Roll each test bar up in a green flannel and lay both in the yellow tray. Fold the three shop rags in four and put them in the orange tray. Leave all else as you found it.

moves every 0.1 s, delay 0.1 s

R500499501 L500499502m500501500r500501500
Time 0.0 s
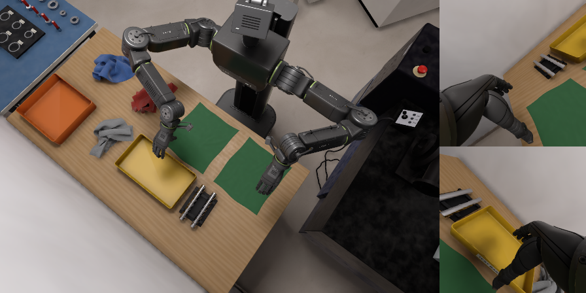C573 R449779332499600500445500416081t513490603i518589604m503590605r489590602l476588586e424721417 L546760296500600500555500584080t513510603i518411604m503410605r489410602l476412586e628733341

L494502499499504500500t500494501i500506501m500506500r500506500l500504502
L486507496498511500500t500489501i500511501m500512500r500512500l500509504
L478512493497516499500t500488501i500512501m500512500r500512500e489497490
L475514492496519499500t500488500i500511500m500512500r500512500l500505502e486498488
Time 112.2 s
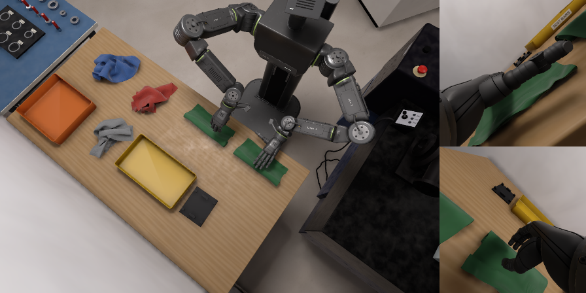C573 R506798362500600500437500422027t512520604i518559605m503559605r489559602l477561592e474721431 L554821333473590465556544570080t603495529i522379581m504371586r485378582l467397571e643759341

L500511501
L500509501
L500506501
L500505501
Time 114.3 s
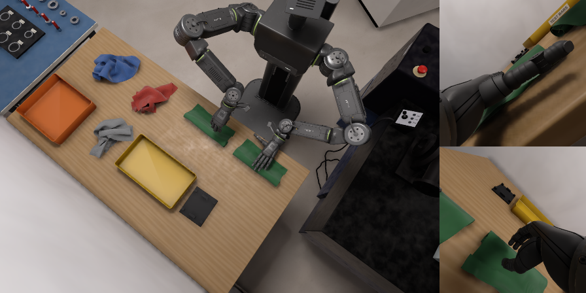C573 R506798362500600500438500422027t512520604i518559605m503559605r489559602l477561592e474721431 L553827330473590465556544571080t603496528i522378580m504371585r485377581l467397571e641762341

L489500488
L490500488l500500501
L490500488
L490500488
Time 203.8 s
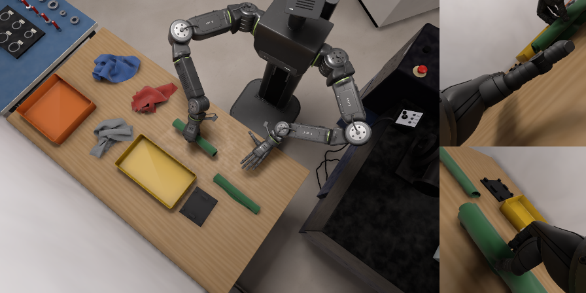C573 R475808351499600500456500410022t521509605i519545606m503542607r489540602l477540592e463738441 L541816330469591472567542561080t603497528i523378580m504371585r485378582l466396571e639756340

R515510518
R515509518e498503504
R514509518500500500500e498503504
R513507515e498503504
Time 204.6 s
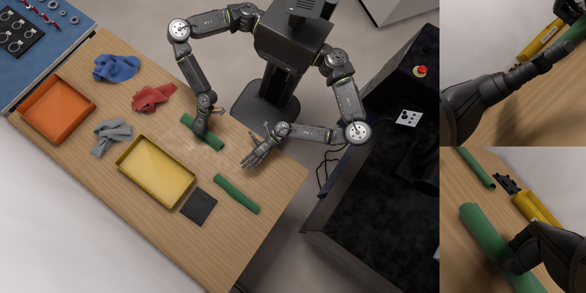C573 R483815361500600500456500410022t521509605i519545606m503542607r489540602l477540592e461741445 L541816330469591472567542561080t603497528i523378580m504371585r485378582l466396571e639756340

R505503506 Le498497499
R503502504
R502502503
hold
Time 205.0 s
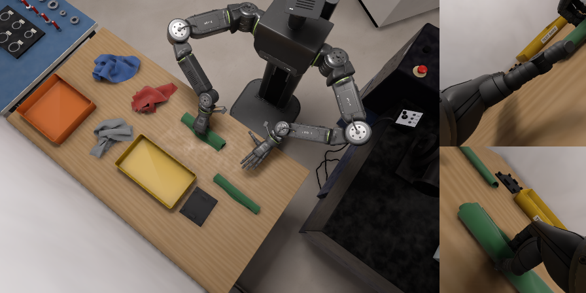C573 R484816363500600500456500410022t521509605i519545606m503542607r489540602l477540592e461741445 L541816330469591472567542561080t603497528i523378580m504371585r485378582l466396571e639755340

hold
hold
Rt498551479
hold
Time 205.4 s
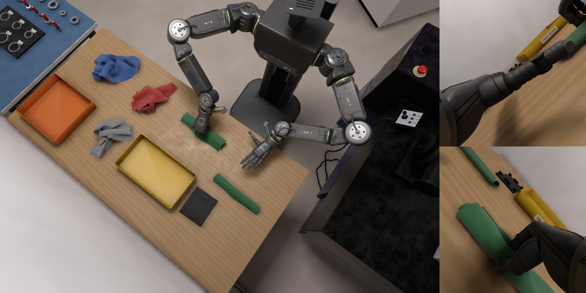C573 R484817363500600500456500410022t521509605i519545606m503542607r489540602l477540592e461741445 L541816330469591472567542561080t603497528i523378580m504371585r485378582l466396571e639755339

hold
hold
hold
R501500501t498547483i496476488r501496498l499500500
Rt496539489i498487494m501498496r499506501l496509503
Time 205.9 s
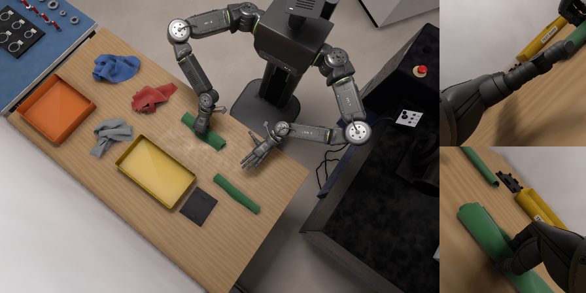C573 R484817363500600500456500410022t522510605i519545606m503542607r489539602l477540592e461741445 L541816330469591472567542561080t603497528i523378580m504371585r485378582l466396571e639755340

Rt495514499i500510500m500519500r498524502l497522503
Rt492494500i500527499m501530499r499532501l500530500
Rt491488499i499521498m501525498r500524499l502524498
Rt492485499i498521497r502511498l502514497
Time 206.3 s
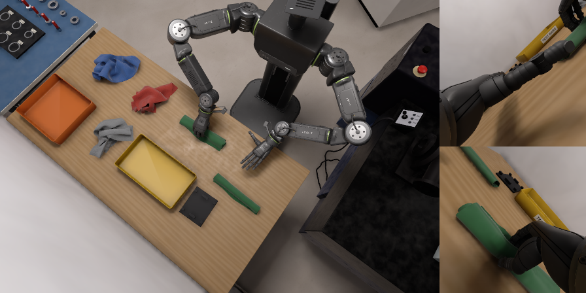C573 R484817363500600500456500410038t516513605i519563607m503565607r488565604l474565594e461742445 L542816330469591472567542561080t603497528i523378580m504371585r485378582l466396571e639755340

Rt497494499i499508498m500506498r502507498l502508498
Rt500499500i500503500m500503500r501505499
hold
hold
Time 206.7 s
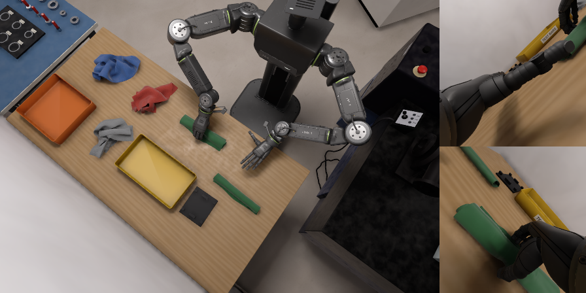C573 R484817363500600500456500410059t512503604i517576605m503575605r490575602l477575592e461742445 L541816330469591472567542561080t603497528i523378580m504371585r485378582l466396571e639755340

Ri500499500
R502499503
R503499505
R503499506
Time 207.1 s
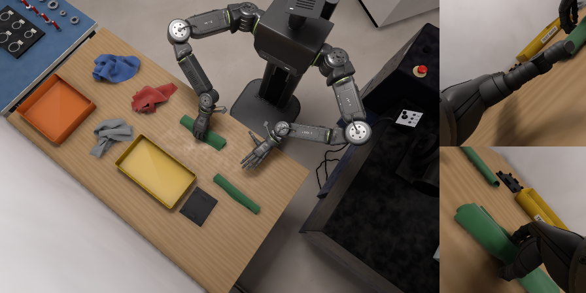C573 R484817363500600501456500410059t513504604i518574605m504575605r490575602l477576591e461742445 L541816330469591472567542561080t603497528i523378580m504371585r485378582l466396571e639755339

R503499505
hold
hold
hold
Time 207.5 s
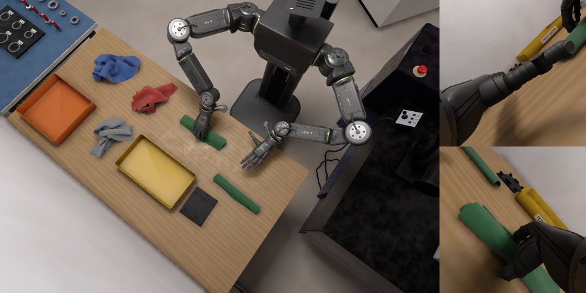C573 R485817364500600500456500410059t513503604i518574605m504575605r490575602l477576591e461742446 L542816330469591472567542561080t603497528i523378580m504371585r485378582l466396571e639755340

R501489502
R501478502
R501470502
R499469504 L499499503
R489474512 L491500512500498500500
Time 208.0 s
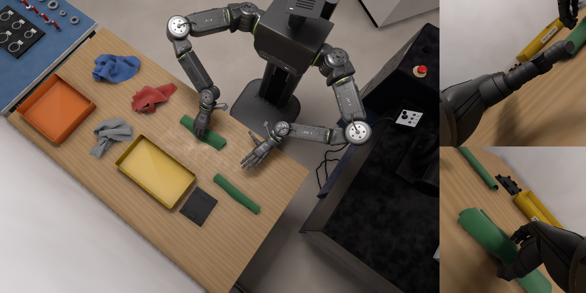C573 R485810365500600500456500410059t513504604i518574605m504575606r490575602l477576591e461737448 L541816330469591472567542561080t603497528i523378580m504371585r485378582l466396571e638755339

R476480522 L482500523500496500500
R466485529500499500500 L474500531500494500500e458510495
R463487532 L472500535500493500500e451511497
R463487532 L472501535500493500500e450511499
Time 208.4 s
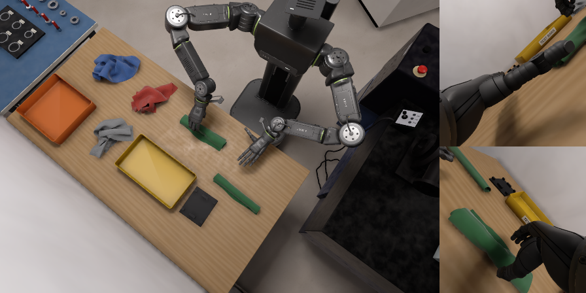C573 R477803372500600500456500410059t513504604i518574605m504575606r490575602l477576591e458736462 L535816337470591471564541565080t603497528i523378580m504371585r485378582l466396571e627758338

R463486531 L472500536500494500500e444504502
R464487530500499500500 L471501538501494500500e416459507
R465487530 L472501535500494500500e395421523
R465490528 L471499530498495499500e396422538
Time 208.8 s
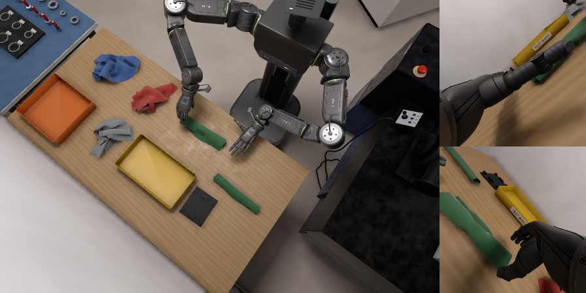C573 R464798382500600500457500410059t513504604i518574605m504575606r490575602l477576591e457737478 L525817350472591470559541570080t603497528i523378580m504371585r485378582l466397571e600749340

R466492526500499500500 L468499529e417449543
R468493523 L464500532499498499500e436476541
R470493521501499501500e503512523 L462501535e447490540
R470493521501498501500e504512521 L461501536e455499537
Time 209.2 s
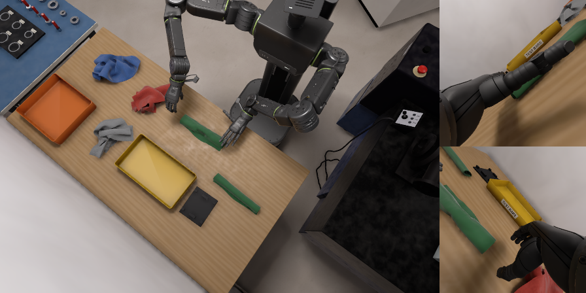C573 R453796390500600500458500409059t513504604i518574605m504575606r490575602l477576591e458739486 L514817360474591467557542571080t603497528i523378580m504371585r485378582l466397572e579736351

R469494522 L461501537e461504536
R468493522 L460501538e465509535
R470494521500499500500 L462502537e470513532
R479495515 L473503526
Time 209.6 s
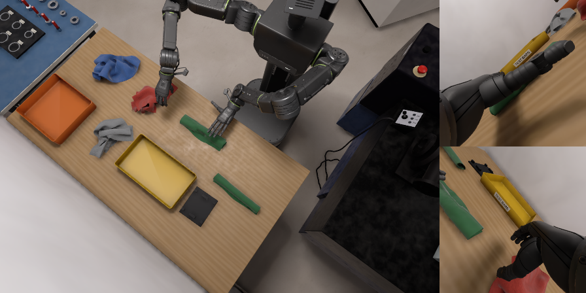C573 R442794398500600500460500408059t513504604i518574605m504575606r490575602l477576591e459742494 L500818372475591467557541571080t603497528i523378580m504371585r485378582l466397572e564737364

R489497508 L487504513
L497505504
R501499500500500501500 L501506501
hold
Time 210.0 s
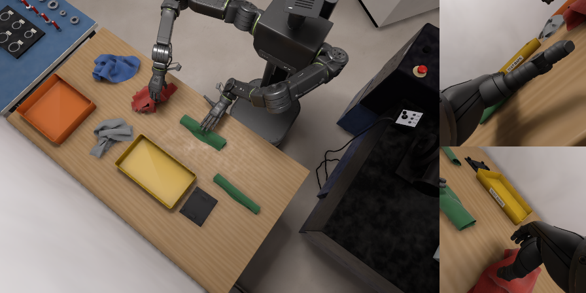C573 R436793401500600500460500408059t513504604i518574605m504575606r490575602l477576591e460743496 L493820379475591468557541571080t603497528i523378580m504371585r485378582l466397572e559740369

hold
L501500500
hold
hold
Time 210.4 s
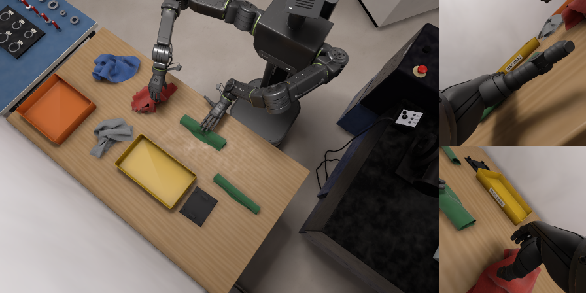C573 R436793401500600500461500408059t513504604i518574605m504575606r490575602l477576591e460743496 L493821379474591468557541571080t603497528i523378580m504371585r485378582l466397572e559741369

hold
hold
R502498500
R503498500 L502499500
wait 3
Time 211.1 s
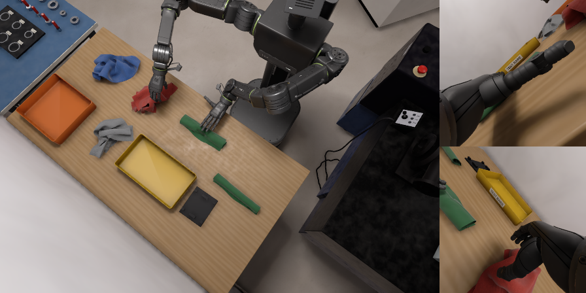C573 R436793401500600500461500408059t513504604i518574605m504575606r490575602l477576591e460743496 L493821378474591468557541571080t603497528i523378580m504371585r485378582l466397572e559741369

L500504500500498500500
L499508500500497500500e494505508
L498511500500495500500
L498511501501495500500
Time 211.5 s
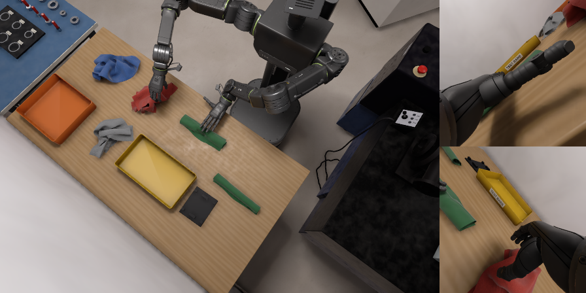C573 R436793401500600500461500408059t513504604i518574605m504575606r490575602l477576591e460744496 L493823378475591467554541573080t603497528i523378580m504371585r485378582l466397572e558743371

L497511501501495499500e494510508
L498510500501495499500e494510508
L499507500e495507507
L500504500e498504503
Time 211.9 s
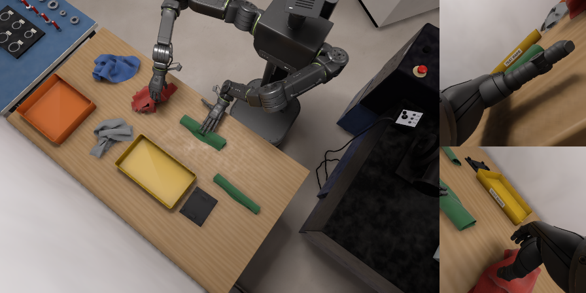C573 R436793401500600500461500408059t513504604i518574605m504575606r490575602l477576591e460743496 L491827378478592466550540576080t603497528i523377579m504370585r486376580l466397572e556746374

Le498502503
hold
hold
hold
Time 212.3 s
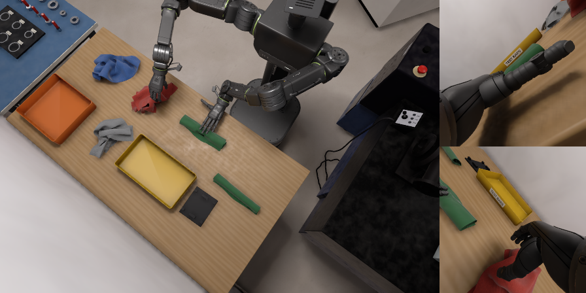C573 R436793401500600500461500408059t513504604i518574605m504575606r490575602l477576591e460743496 L491827378478591466550541576080t603497528i523377578m504370584r485376579l466397572e555746374

L499502496
L496502492e503509494
L494503489e506511490
L493503488e505511491
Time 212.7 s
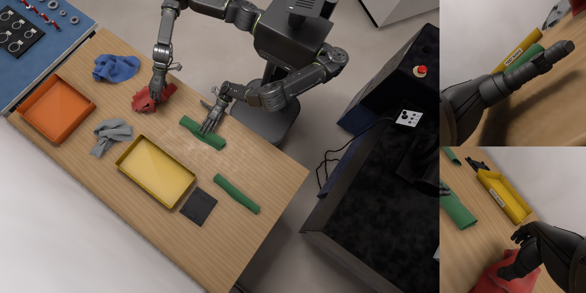C573 R436793401500600500461500408059t513504604i518574605m504575606r490575602l477576591e460743496 L490827376478591466550541576080t603497528i523376578m504370584r485376580l466396571e556748373

L493503486e505510493
Re500501500 L493504486e505512492
L493504487e506512492
L493504487e507513491
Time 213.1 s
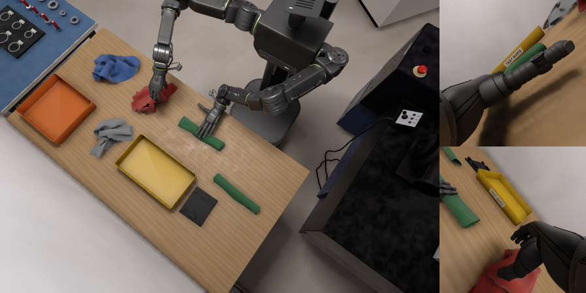C573 R436793402500600500460500408059t513504604i518574605m504575606r490575602l477576591e460743496 L487827372478591465550541576080t603497528i523376577m504371585r485376580l466394568e558751371

L493504487l500502503e505514493
L493505487e505513494
L493505487e506512494
L493505487l500502503e504512496
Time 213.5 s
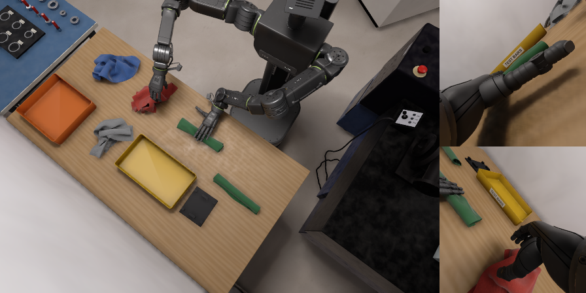C573 R436793401500600500461500408059t513504604i518574605m504575606r490575602l477576591e460743496 L484828367478591465550541576080t603497528i523376578m504371585r485377581l466394568e559754369

L493505487e504514496
L493505487e506514495
L493506486e504513497
L493506487e504512498
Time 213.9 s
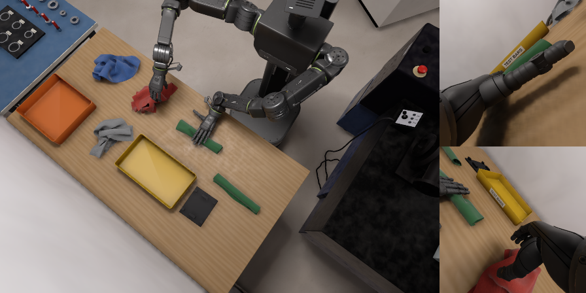C573 R436793401500600500461500408059t513504604i518574605m504575606r490575602l477576591e460743496 L481828363479591465550541576080t603497528i523376578m504371585r485377581l466394568e560757368

L494506487e504513498
L494505487e504514498
L494505487e503514499
L494505488e503513500
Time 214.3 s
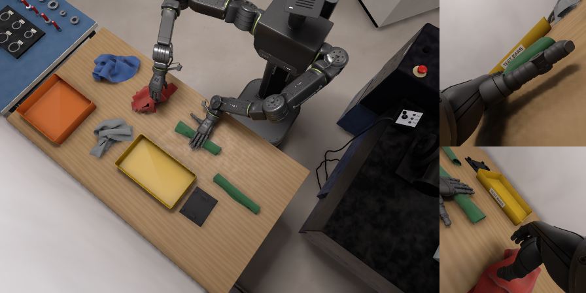C573 R436793402500600500461500408059t513504604i518574605m504575606r490575602l477576591e460743496 L478829359479591465551540576080t603497528i523377579m504371585r486378582l467394568e561760367

L496505491
hold
hold
hold
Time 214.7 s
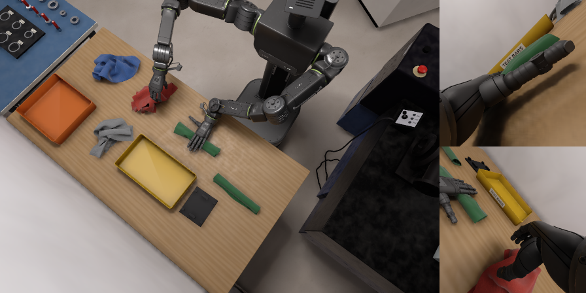C573 R436793402500600500461500408059t513504604i518574605m504575606r490575602l477576591e460743496 L477829356479592466551540576080t603497528i523377579m504371585r486378582l466394568e562763367

hold
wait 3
L502496500e503503497
L502489500e505503494
L501482500e507503492
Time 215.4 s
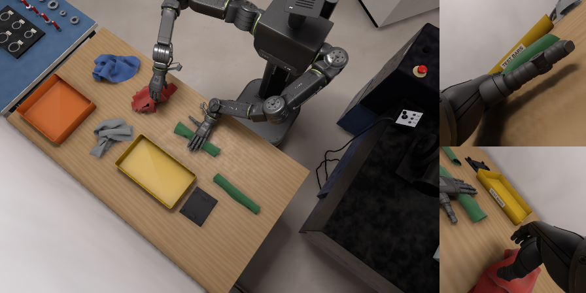C573 R436793401500600500461500408059t513504604i518574605m504575606r490575602l477576591e460743496 L477828356479592466551540577080t603497528i523378580m504371585r486378582l466395569e563763366

L502478501e509503491
L506482507e509506492
L511488514e508509494
L513492519e506506496
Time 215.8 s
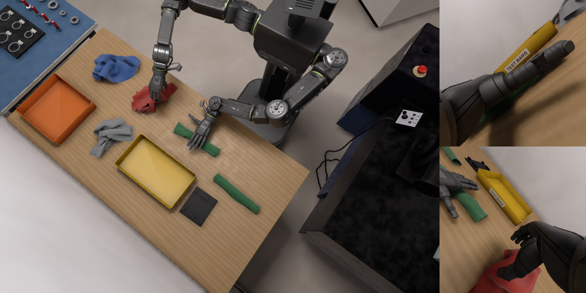C573 R436793401500600500461500408059t513504604i518574605m504575606r490575602l477576591e460743496 L477823357479592467550540577080t603497528i523378580m504371585r486378582l466396570e565764363

L514494521e498485499
L514495521e488467505
L514496519e486460508
L511501513
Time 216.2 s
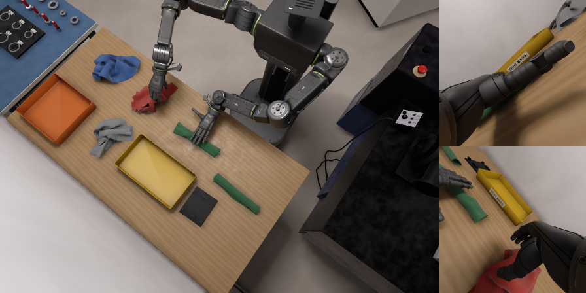C573 R436793401500600500461500408059t513504604i518574605m504575606r490575602l477576591e460743496 L481820364478592467550540577080t603497528i523378580m504371585r485378582l466396570e565761362

L507507506
L503512502
L502514500e500516502
L501514500e502519501
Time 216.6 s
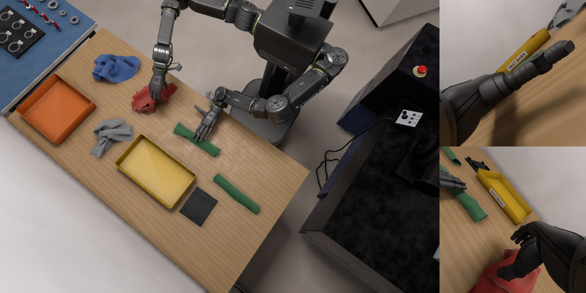C573 R436793401500600500461500408059t513504604i518574605m504575606r490575602l477576591e460743496 L484823367478592467550540577080t603497528i523378580m504371585r485378582l466396570e563757365

L502513500e502519501
L501509500
hold
hold
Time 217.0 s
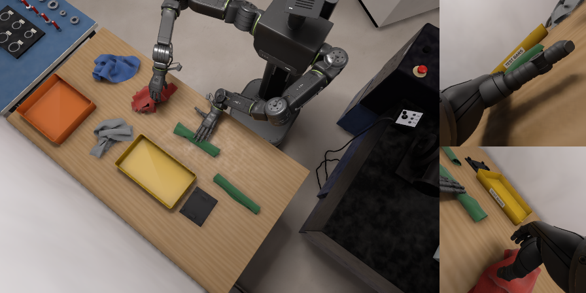C573 R436793401500600500461500408059t513504604i518574605m504575606r490575602l477576591e460743496 L484826367478591466550541577080t603497528i523377578m504370584r485376579l466396570e563761365

hold
hold
hold
L499502496
